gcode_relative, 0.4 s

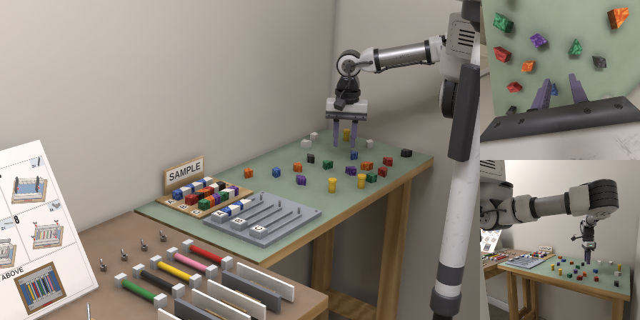R 701 -109 64, 0 0 -100, 70 71 0, 35. Base. Camera -589 1162 701, 76 -54 -36, -57 -82 1

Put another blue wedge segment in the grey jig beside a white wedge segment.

G91 G1 X12.3 Y-47.2 Z-9.2 A-0.3 B-0.2 C3.1 S34.9
